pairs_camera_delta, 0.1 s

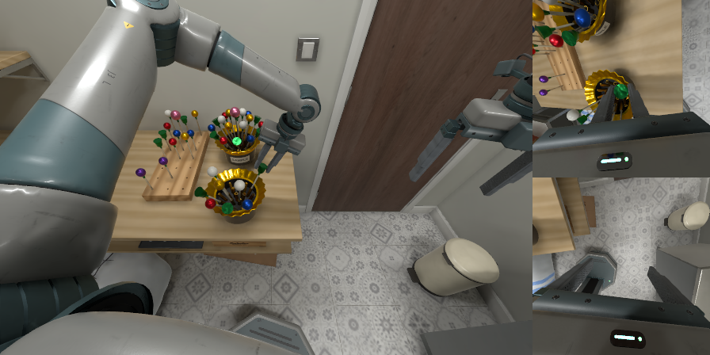R 395 8 418, 0 66 75, 96 21 -19, 128. L -11 -37 665, -40 55 73, 91 32 26, 31. Base. Camera 644, 0 -67 -75

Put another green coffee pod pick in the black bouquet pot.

R: position x=+0 y=+0 z=+0 rotation rx=+0.1 ry=+0.0 rz=+0.0 | L: position x=-2 y=+4 z=+2 grip=-1 | base forward=+0 left=+0 turn_left=+0.0
